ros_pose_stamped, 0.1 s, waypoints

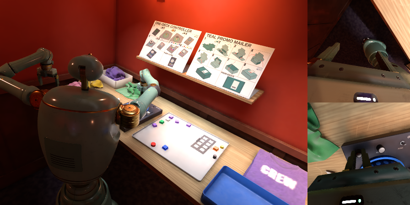R 673 -197 62, 0 0 -100, -53 -85 0, 18. L 367 399 199, 0 1 -100, 0 -100 -1, 110. Base. Camera -717 -453 826, 87 10 -49, 18 -98 11
right_pose: {position: {x: 0.6727, y: -0.1970, z: 0.0616}, orientation: {x: -0.961, y: 0.278, z: 0.000, w: 0.002}}
right_gripper: {position: 0.0178}
left_pose: {position: {x: 0.3668, y: 0.3992, z: 0.1985}, orientation: {x: -1.000, y: -0.001, z: 0.002, w: 0.003}}
left_gripper: {position: 0.1100}
base: {forward: 0.0000, left: 0.0000, turn_left: 0.000}

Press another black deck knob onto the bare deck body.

right_pose: {position: {x: 0.6728, y: -0.1969, z: 0.0547}, orientation: {x: -0.961, y: 0.276, z: 0.002, w: -0.001}}
right_gripper: {position: 0.0001}
left_pose: {position: {x: 0.3663, y: 0.3989, z: 0.1990}, orientation: {x: -1.000, y: 0.000, z: 0.000, w: 0.000}}
base: {forward: 0.0001, left: -0.0001, turn_left: 0.001}
